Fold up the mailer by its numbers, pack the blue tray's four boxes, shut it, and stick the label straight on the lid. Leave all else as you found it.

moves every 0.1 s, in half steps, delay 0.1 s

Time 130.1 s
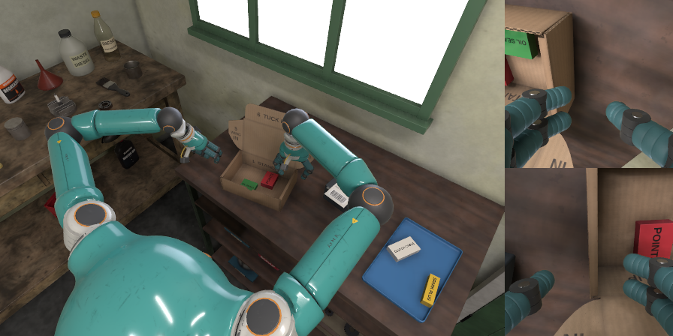C549 R530701421504600509410500543055t500463645i512535646m488536647e559646352 L457701441536591521414524544027t500523645i512478647m488478647e361649419

R596496427498518499500t500499500i500501500m500501500
R596500422497530501500
R596494422500536500500t500498500i500502500m500502500
R593494423500538500500
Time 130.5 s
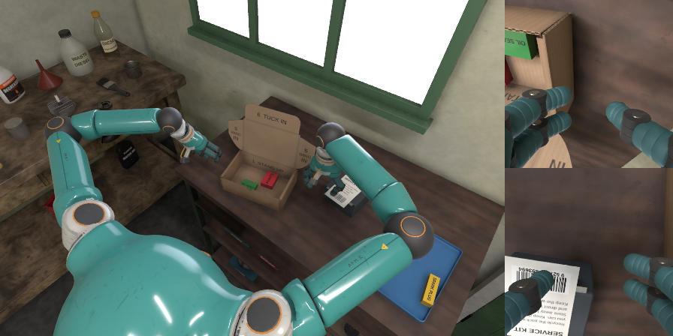C549 R551700404505600507419500558056t500463645i512536646m488536647e573645333 L456701441536591521414524544027t500523645i512478647m488478647e361648419

R592496422498538499500t500498500i500502500m500502500e530486414
R594496421498540499500e522484412
R593496423500538500500t500498500i500502500m500502500e517488414
R593494423500538500500
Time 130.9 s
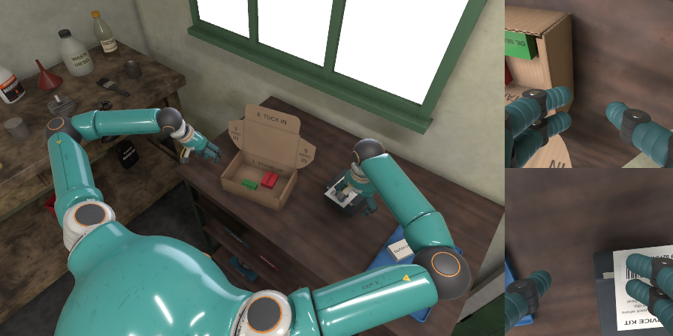C549 R572699387507600506439500580060t500461645i512538646m488538647e581643313 L456701441536591521414524544027t500523645i512478647m488478647e361649419

R593500423499534502500i500502500
R593508423497528501500m500501500
R592516425498520499500
R591524426
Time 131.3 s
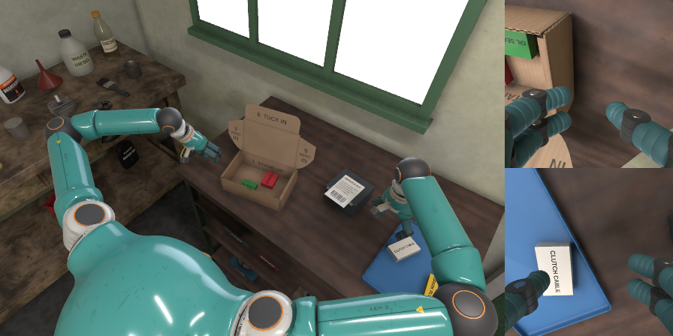C549 R593699369508600503460500592062t500460645i512539646m488539647e583641295 L456701441536591521414524544027t500523645i512478647m488478647e361648419

R570522445
R531512476
R506504497
hold
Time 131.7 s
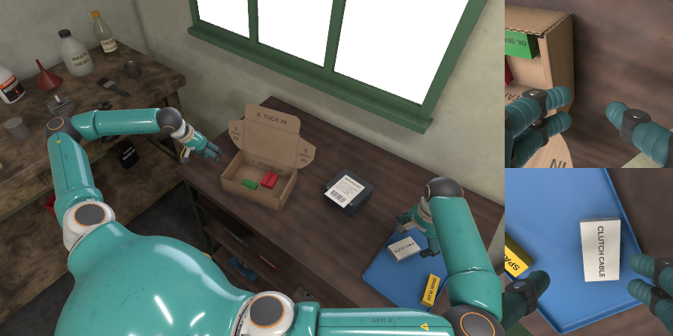C549 R605703360508600503462500592063t500460645i512540646m488539647e582642286 L456701441536591521414524544027t500523645i512478647m488478647e361648419

hold
R507538513
R514572525
R511570522
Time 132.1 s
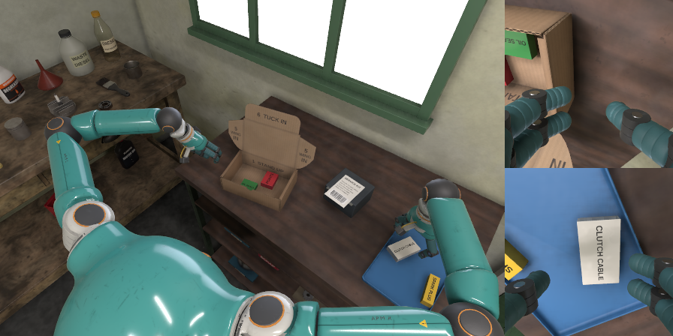C549 R606709362508600503462500592063t500460645i512540646m488539647e583643287 L456701441536591521414524544027t500523645i512478647m488478647e361648419

R506546510e501506514
R501532503e501502507
R498524499
R501518494
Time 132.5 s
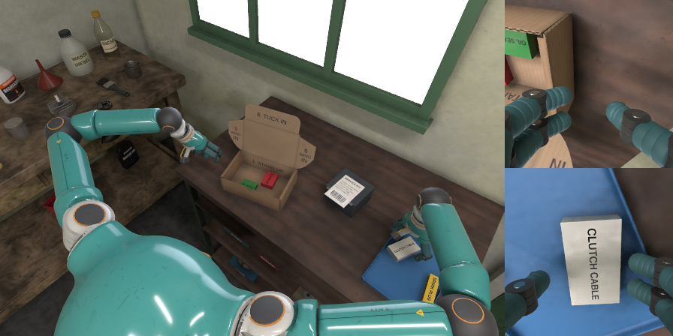C549 R607719364508600503462500592063t500460645i512540646m488539647e584646292 L456701441536591521414524544027t500523645i512478647m488478647e361648419

R505504491
R504498488
R504500488
R504506493
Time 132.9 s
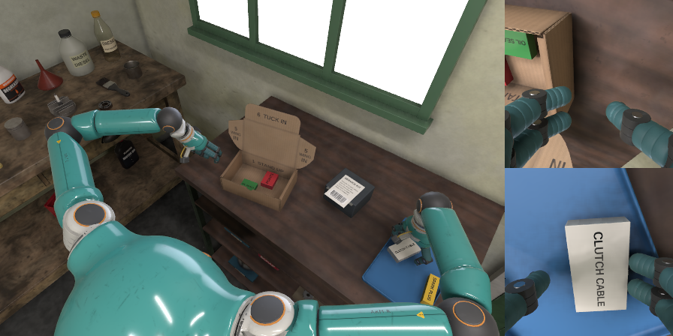C549 R608720362508600503462500592063t500460645i512540646m488540647e584646290 L456701441536591521414524544027t500523645i512478647m488478647e361648419

R501510498
R500512500
R500512500
hold
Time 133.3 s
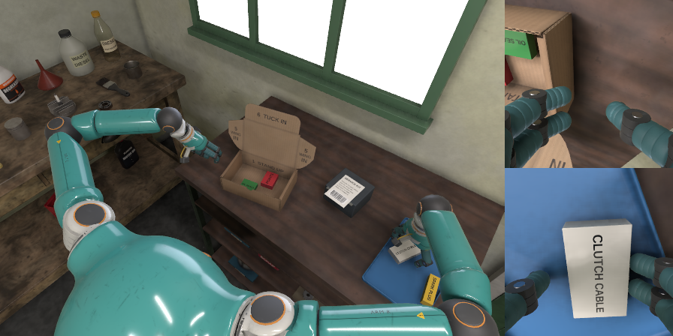C549 R608722361508600503462500592063t500460645i512540646m488540647e584647290 L456701441536591521414524544027t500523645i512478647m488478647e361648419

hold
Rt500504500i500496500m500496500
Rt500512500i500488500m500488500
Rt500512500i500488500m500488500
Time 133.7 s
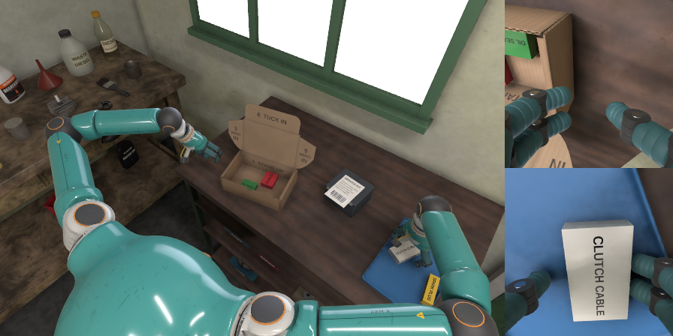C549 R608723361508600503462500592059t500462645i512538646m488538647e584647290 L456701441536591521414524544027t500523645i512478647m488478647e361648419

Rt500501500i500499500m500499500
Rt500504499i500497499m500497499
Rt500508498i500495499m500495499
Rt500510498i500492499m500492499
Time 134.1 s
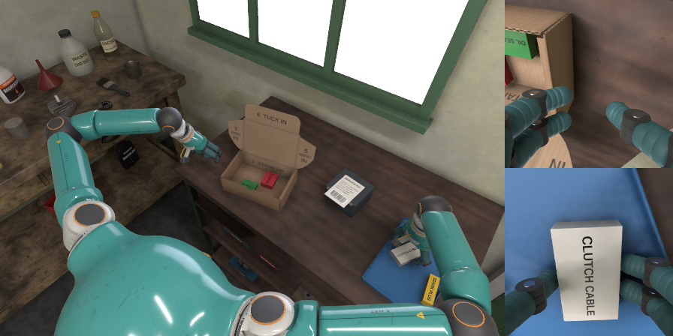C549 R608723361508600503462500592045t500469645i512531646m488531646e584647290 L456701441536591521414524544027t500523645i512478647m488478647e361648419

hold
Ri500493499m500493499
Rt500508498
hold
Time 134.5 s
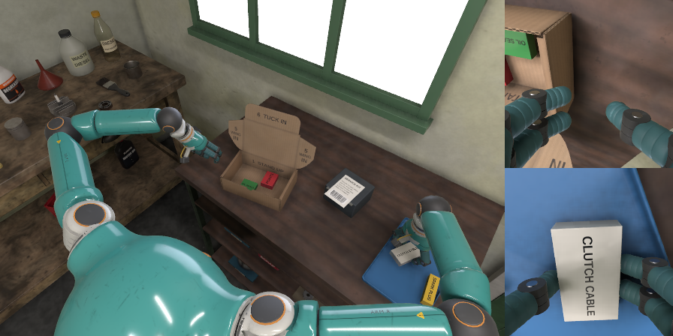C549 R608723361508600503462500592042t500470645i512530646m488530646e584647290 L456701441536591521414524544027t500523645i512478647m488478647e361648419

R500496500
R497468501
R493438505500498500500
R477424517500492500500
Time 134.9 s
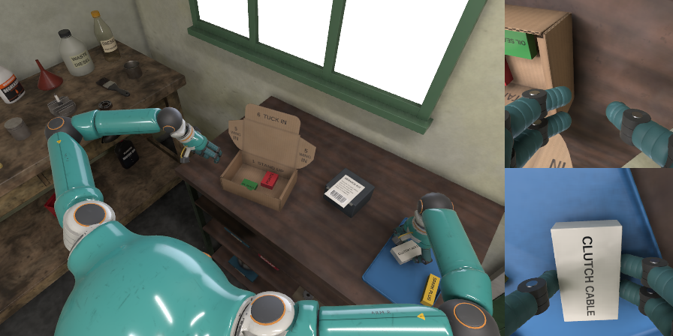C549 R608718362508600503461500592042t500470645i512530646m488530646e584646290 L457701441536591521414524544027t500523645i512478647m488478647e361649419

R458422528500486500500
R440428540500480500500
R425438551500476500500
R415462557500472500500e498488546
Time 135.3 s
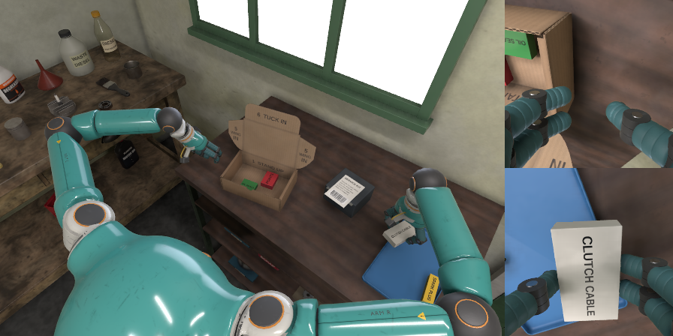C549 R597702369508600504450500587042t500470645i512530646m488530646e583643291 L456701441536591521414524544027t500523645i512478647m488478647e361648419

R407482564500470500500
R403494566500470500500
R401500567499470502500
R401500567499470502500
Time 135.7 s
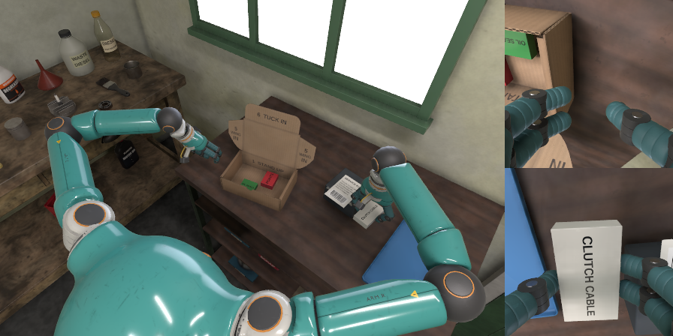C549 R577698383507600506432501573042t500470645i512530646m488530646e582642303 L456701441536591521414524544027t500523645i512478647m488478647e361648419

R400500569502470501500e483500582
R402502565502470501500
R399502566500470500500
R402502565500474500500
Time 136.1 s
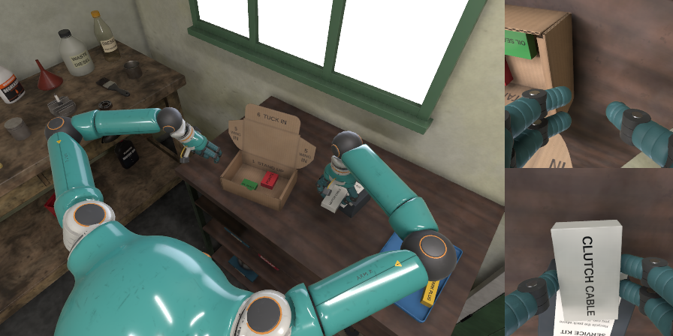C549 R554698397505600507417500556042t500470645i512530646m488530646e578643321 L456701441536591521414524544027t500523645i512478647m488478647e361649419

R401502563502478501500
R398504559502486501500e449498582
R394506554500494500500
R393506552
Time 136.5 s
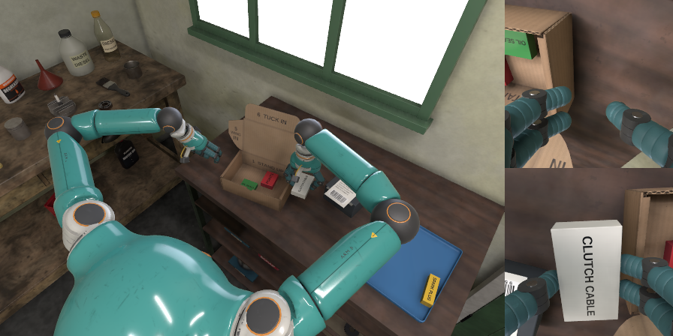C549 R531699411504600508410500543042t500470645i512530646m488530646e568644340 L457701441536591521414524544027t500523645i512478647m488478647e361648419

R393512552
R394508554502500501500
R392508553e417502567
R393508552e412500559
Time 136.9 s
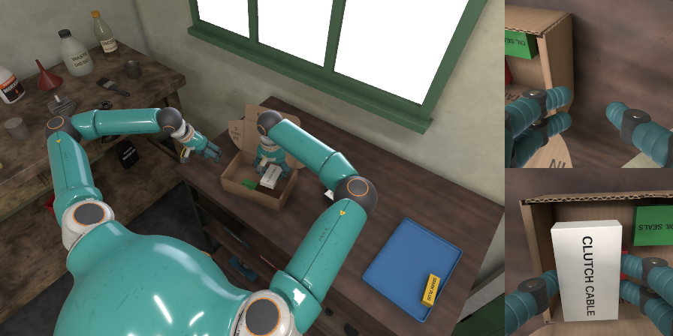C549 R507701423504600508410500543042t500470645i512530646m488530646e552646357 L456701441536591521414524544027t500523645i512478647m488478647e361648419

R400506547e407502555
R439502529
R479502509
hold
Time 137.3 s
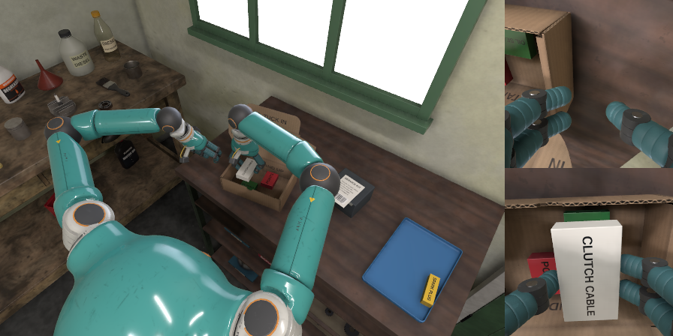C549 R490702431504600508410500543042t500470645i512530646m488530646e535646368 L456701441536591521414524544027t500523645i512478647m488478647e361648419

hold
R502544501
R500586500
R501580498
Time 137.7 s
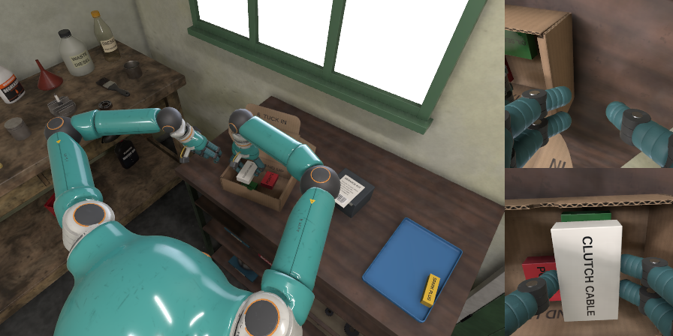C549 R490709431504600508410500543042t500470645i512530646m488530646e535648368 L456701441536591521414524544027t500523645i512478647m488478647e361648419

R500552500
R500524500
R500508500
hold
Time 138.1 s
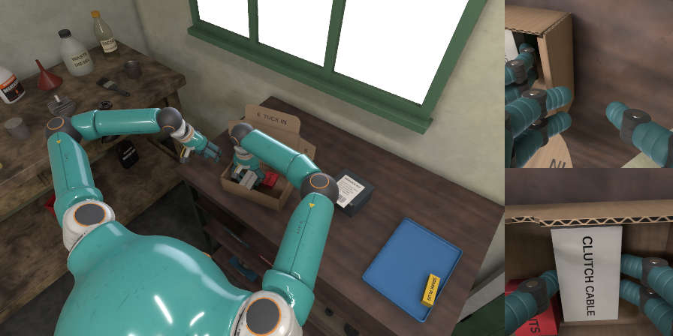C549 R490719431504600508410500543042t500470645i512530646m488530646e535656368 L456701441536591521414524544027t500523645i512478647m488478647e361648419

hold
Rt500506499i500495499m500495499
Rt500502500i500498500m500498500
Rt500499500i500501500m500501500
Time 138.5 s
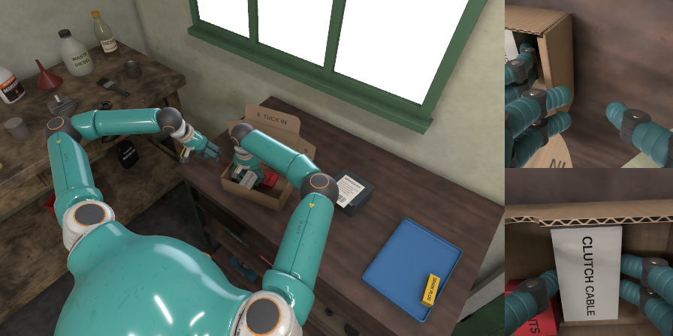C549 R490719431504600508410500543043t500470645i512530646m488530646e535656368 L456701441536591521414524544027t500523645i512478647m488478647e361648419

Rt500498500i500502500m500502500
Rt500497500i500504500m500504500
Rt500496500i500504500m500504500
Rt500495500i500504500m500505500
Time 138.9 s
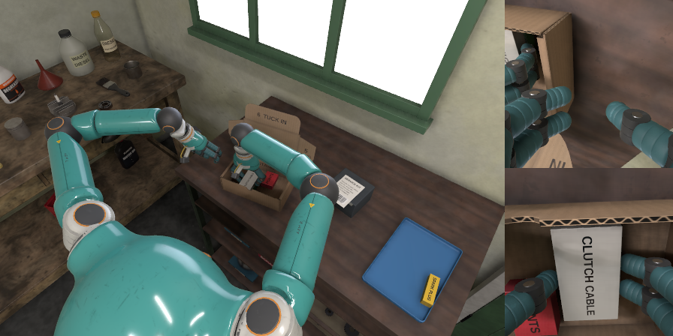C549 R490719431504600508410500543048t500467645i512533646m488532647e535656368 L456701441536591521414524544027t500523645i512478647m488478647e361648419

Ri500503500
hold
hold
R500496500
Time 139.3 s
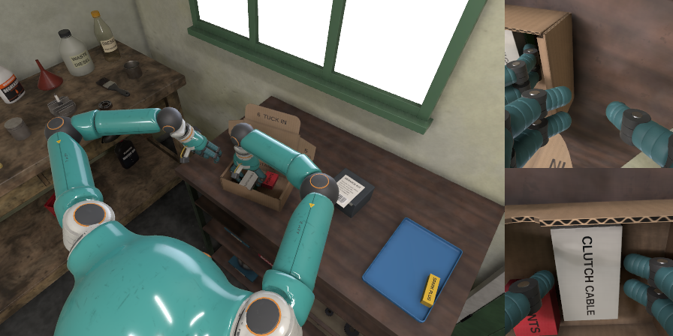C549 R490719431504600508410500543056t500463645i512536646m488536647e535656368 L456701441536591521414524544027t500523645i512478647m488478647e361648419

R500472500
R500444500e498464499
R500424500e496452498
R507420495e504454493
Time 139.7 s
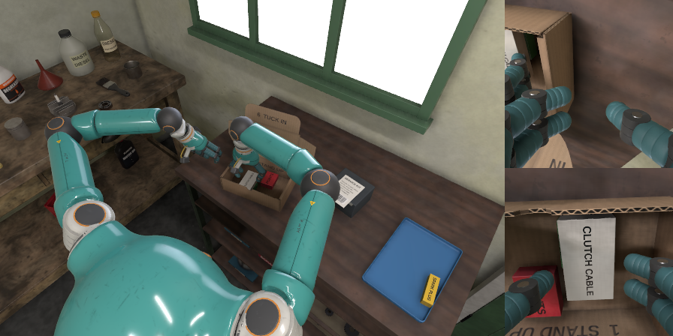C549 R490711431504600508410500543056t500463645i512536646m488536647e535652368 L456701441536591521414524544027t500523645i512478647m488478647e361648419

R546446477
R586480458
R606498450
R607498448e587494435
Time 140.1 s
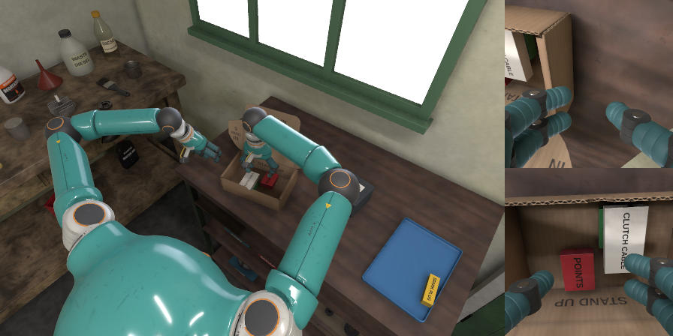C549 R503701424504600508410500543056t500463645i512536646m488537647e544645363 L456701441536591521414524544027t500523645i512478647m488478647e361648419

R604498449
R605498447
R604498445
R600496440t500501500m500499500
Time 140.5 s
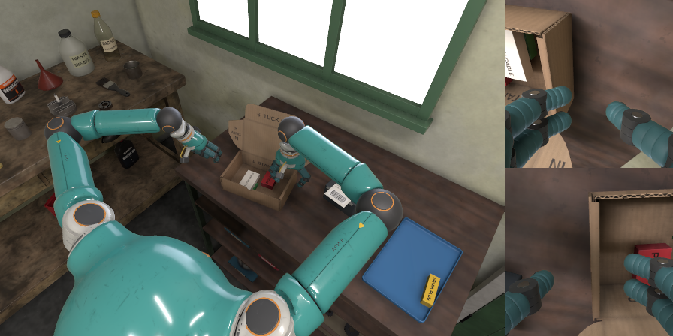C549 R526701413504600508410500543056t500463645i512536646m488537647e563645348 L456701441536591521414524544027t500523645i512478647m488478647e361648419

R589496432498504499500i500499500e553488413
R583496422498506499500i500500501
R579496415500506500500t500504500i500497500m500497500
R580496414500506500500t500502500
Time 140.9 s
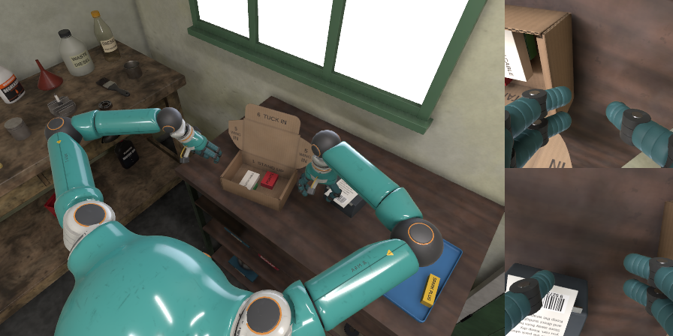C549 R546700397504600508411500546055t500464645i512536647m488536647e575644328 L456701441536591521414524544027t500523645i512478647m488478647e361649419

R577498414498506499500t500503500m500497500
R578498413498506499500t500501500i500498500
R577496414500506500500t500504500i500498500m500498500
R578496413500506500500t500501500i500498500m500498500e499480395
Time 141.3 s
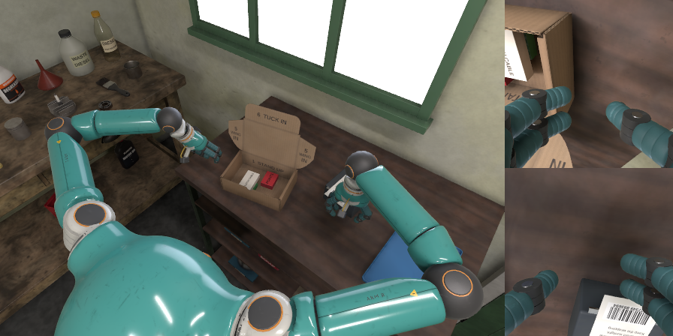C549 R564699378504600508413500550049t500466645i512533646m488533647e582642305 L456701441536591521414524544027t500523645i512478647m488478647e361649419

R578496413497506501500t500503500i500498500m500497500
R577498414497506501500t500501500i500498500m500498500
R580500414498506499500t500504500i500498500m500497500
R579500415501506498500t500499500i500499500m500499500
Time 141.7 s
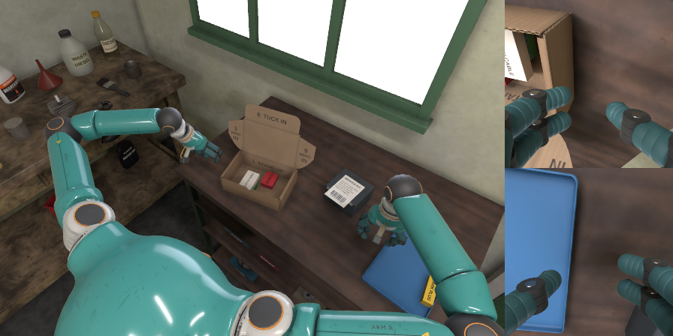C549 R582698358504600507416500554044t500469645i512531646m488531647e581639282 L456701441536591521414524544027t500523645i512478647m488478647e361649419

R581506421500504500500t500499500
R583514422
R587522426500502500500
R581524432
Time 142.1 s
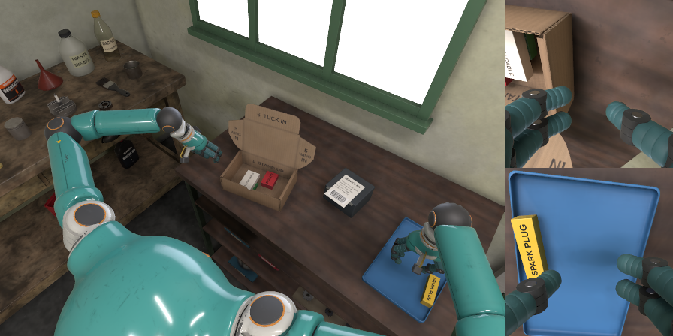C549 R600700341504600507417499556044t500469645i512530646m488530647e576636267 L456701441536591521414524544027t500523645i512478647m488478647e361649419

R550516457
hold
R502500501
hold
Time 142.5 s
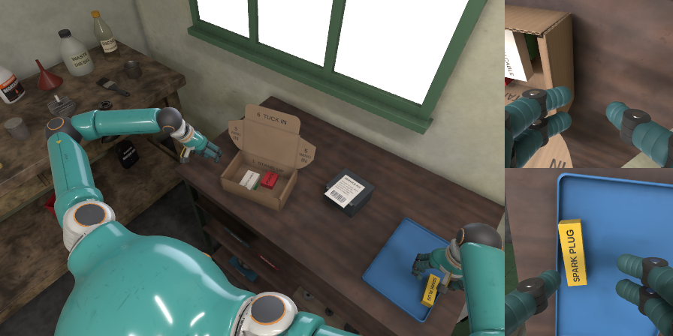C549 R609703333504600508417499556044t500469645i512530646m488530647e574635262 L456701441536591521414524544027t500523645i512478647m488478647e361649419

R503506499t500501500m500499500
R518538496498498499500t500504499i500497499m500497499
R533568493498496499500t500501500i500499500m500499500
R528564494
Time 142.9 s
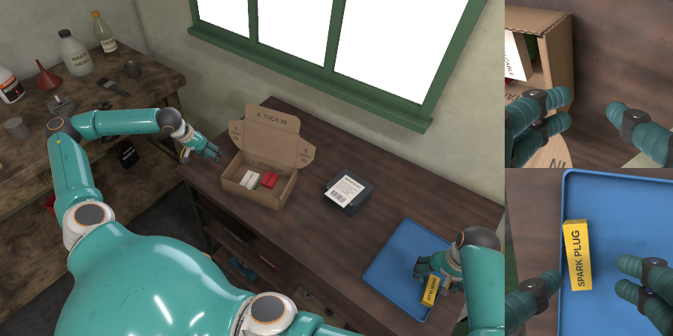C549 R612709333505600507417500555041t500471645i512529646m488528646e575636263 L456701441536591521414524544027t500523645i512478647m488478647e361649419

R513546498
R503534499
R500528500
R496516503
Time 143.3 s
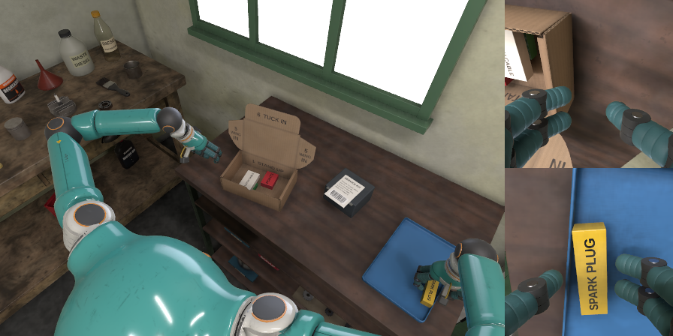C549 R615719332505600507416500555042t500470645i512529646m488529647e577638266 L456701441536591521414524544027t500523645i512478647m488478647e361649419

R493504505
R490500506
R489498508
R489498508
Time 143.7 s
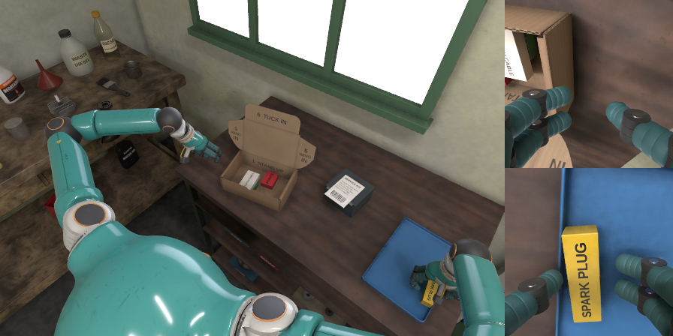C549 R613720333505600507416500555042t500470645i512529646m488529647e577638267 L456701441536591521414524544027t500523645i512478647m488478647e361649419

R489500508
R489500508
R490500506
R494504503
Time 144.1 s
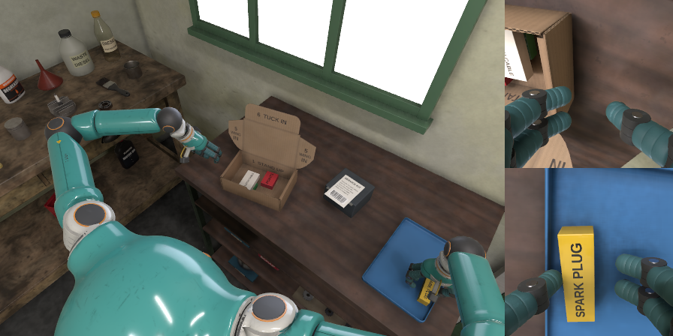C549 R611720335505600507416500555042t500470645i512529646m488529647e577638267 L456701441536591521414524544027t500523645i512478647m488478647e361649419

R497510501
R500512500
R500512500
R500508500
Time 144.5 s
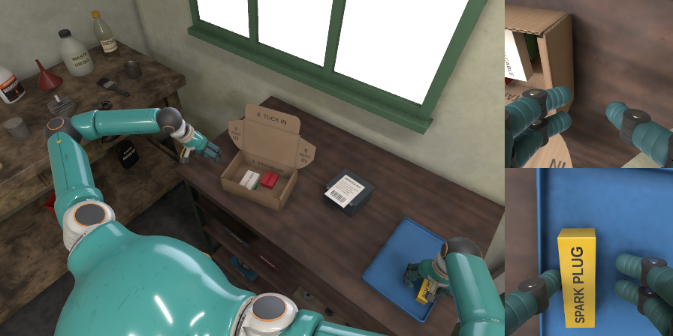C549 R610722335505600507416500555042t500470645i512529646m488529647e577638268 L456701441536591521414524544027t500523645i512478647m488478647e361649419

hold
hold
Rt500508500i500492500m500491500
Rt500512500i500488500m500488500
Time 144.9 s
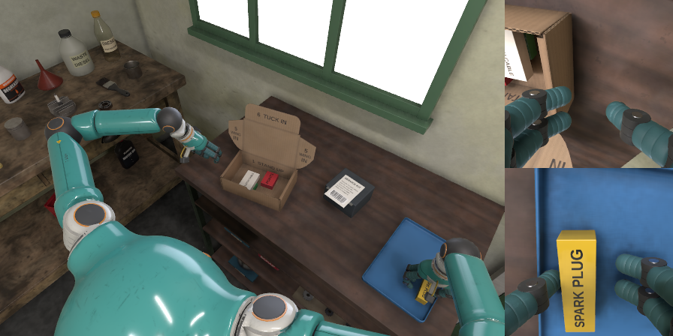C549 R610723335505600507416500555041t500470645i512529646m488528647e578639268 L456701441536591521414524544027t500523645i512478647m488478647e361649419

Rt500512500i500488500m500488500
Rt500503499i500498499m500498499
Rt500505498i500497499m500497499
Rt500508497i500494498m500495498
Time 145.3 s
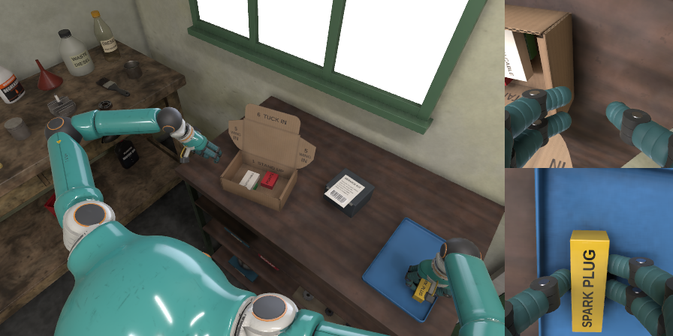C549 R610723335505600507416500555024t500479646i512521647m488519647e578639268 L456701441536591521414524544027t500523645i512478647m488478647e361649419

Rm500494498
Rt500508497i500493498m500493498
hold
hold
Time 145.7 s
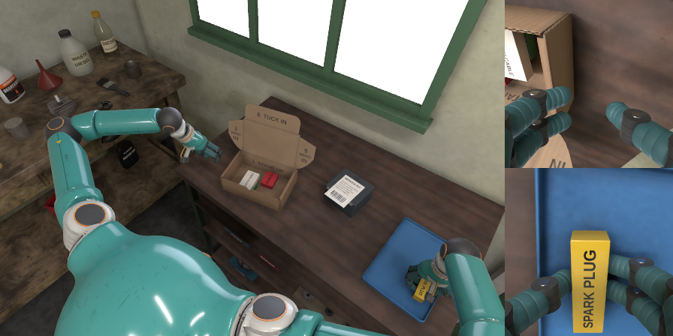C549 R610723335505600507416500555022t500480645i512520646m488518646e578639268 L456701441536591521414524544027t500523645i512478647m488478647e361649419

R499468502
R494436508500498500500
R480420521
R464418538500498500500
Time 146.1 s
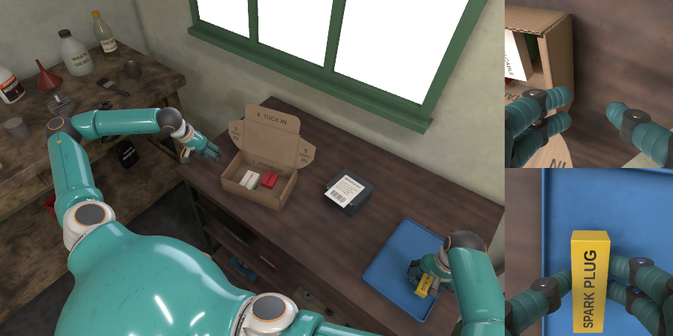C549 R609714336505600507416500554022t500480645i512520646m488518646e577637267 L456701441536591521414524544027t500523645i512478647m488478647e361649419

R450426555500496500500
R439442567
R429464578500496500500
R423484586500496500500e521508568
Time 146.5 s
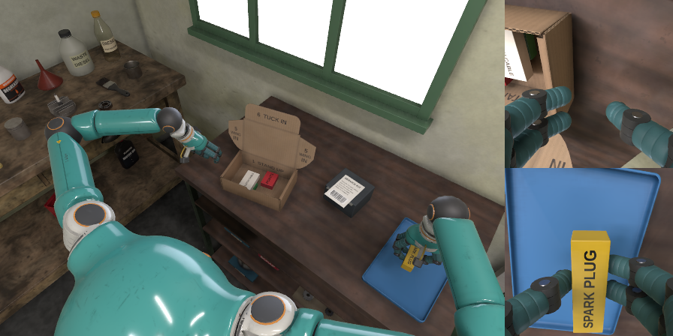C549 R597699349505600507415501552022t500480645i512520646m488518646e578637271 L456701441536591521414524544027t500523645i512478647m488478647e361649419

R418494590499496502500e519508578
R418498590502496501500e515508587
R419504588500496500500e510512592
R418500590502496501500e504510599
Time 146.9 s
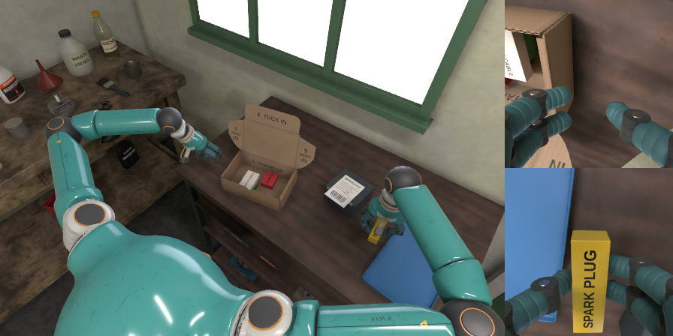C549 R579698369505600507413500549022t500480645i512520646m488518646e582640288 L456701441536591521414524544027t500523645i512478647m488478647e361648419

R418500590501496503500
R418500590502496501500
R418502590500496500500
R418500590500496500500e470504607
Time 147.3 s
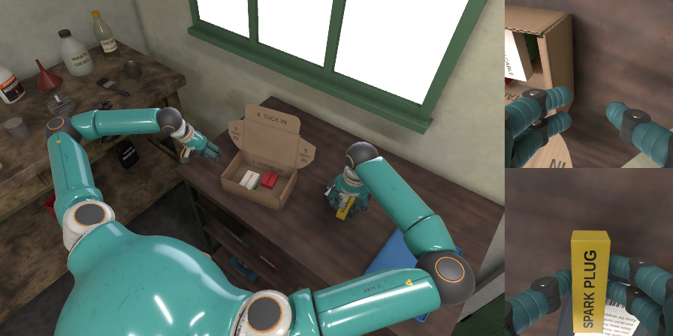C549 R560698389504600508412500547022t500480645i512520646m488518646e581642310 L456701441536591521414524544027t500523645i512478647m488478647e361648419

R416500589500496500500e461500602
R414502588502496501500
R412506584502496501500
R411510577
